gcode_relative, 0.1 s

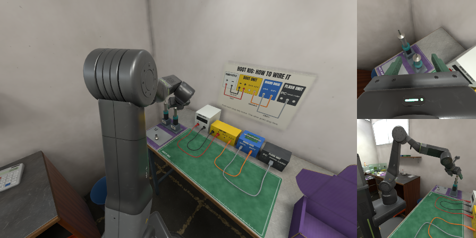R 490 -464 196, 68 -24 -69, -34 -94 0, 80. Base. Head -36 34. Camera -98 -54 587, 67 -49 -56, -59 -81 0

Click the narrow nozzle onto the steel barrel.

G91 G1 X-13.6 Y5.0 Z13.8
